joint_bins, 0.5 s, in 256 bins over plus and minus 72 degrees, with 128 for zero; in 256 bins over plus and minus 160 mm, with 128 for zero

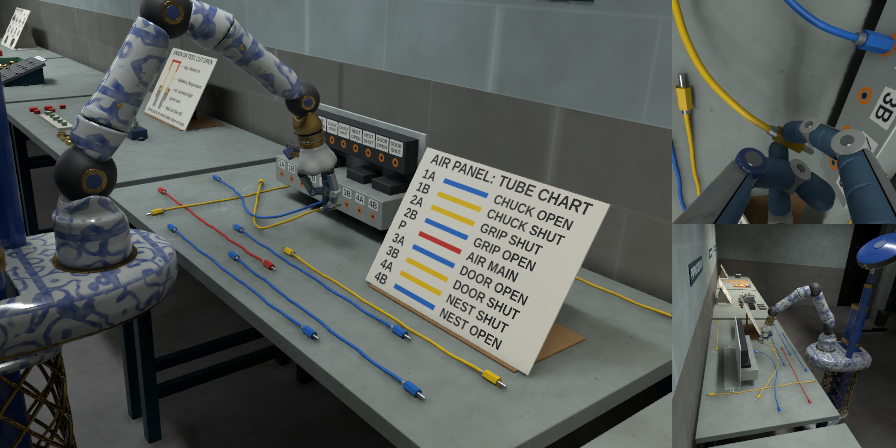R joints 2 25 -8 104 6 37 7, 563 -69 99, 24 -3 -97, 91 -33 23, 17, tips 0 29 102, 10 1 143, -11 1 144. Torso joints 522. Base. Camera -276 -1269 609, 55 76 -36, 81 -58 2

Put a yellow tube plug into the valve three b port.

129 137 137 123 125 119 107 30 128 128 128 128 128 128 128 128 128 128 128 128 128
